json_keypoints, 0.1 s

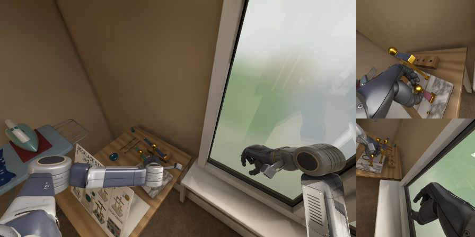R 423 -240 1064, 0 0 -100, 91 42 0, 11, tips 15 29 124, 15 65 125, 6 43 74, -10 40 66, -22 39 60. L 492 150 878, 9 6 -99, -93 -34 -11, 28, tips 16 -25 124, 24 -68 125, 6 -69 126, -10 -42 59, -22 -41 53. Base. Head 4 39. Camera 118 6 1544, 77 6 -63, 7 -100 0
{"right": {"points": [423.1, -240.3, 1183.5, 408.9, -246.8, 1063.5, 436.7, -234.0, 1063.5], "thumb": [15.3, 28.6, 124.1], "index": [15.3, 65.3, 125.2], "middle": [6.3, 43.2, 74.4], "ring": [-10.1, 40.4, 65.9], "little": [-21.7, 39.3, 59.7]}, "left": {"points": [481.5, 142.7, 996.9, 469.8, 141.6, 875.0, 515.0, 158.1, 880.1], "thumb": [15.7, -24.9, 124.2], "index": [24.1, -67.9, 125.4], "middle": [5.6, -68.8, 125.6], "ring": [-9.9, -41.9, 59.0], "little": [-22.2, -40.7, 53.2]}, "base": [0.0, 0.0, 0.000], "head": [0.075, 0.685]}

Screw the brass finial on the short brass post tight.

{"right": {"points": [423.2, -240.4, 1183.4, 409.0, -246.8, 1063.5, 436.8, -234.0, 1063.4], "thumb": [15.4, 28.8, 124.2], "index": [15.6, 64.6, 125.1], "middle": [6.1, 43.4, 73.8], "little": [-21.0, 39.3, 59.1]}, "left": {"points": [485.2, 138.3, 995.3, 473.4, 133.1, 873.5, 508.1, 167.1, 878.5], "thumb": [14.9, -25.2, 124.2], "index": [24.1, -68.9, 125.4], "middle": [6.6, -68.9, 125.6], "ring": [-9.9, -39.9, 63.0], "little": [-21.2, -40.7, 56.2]}}
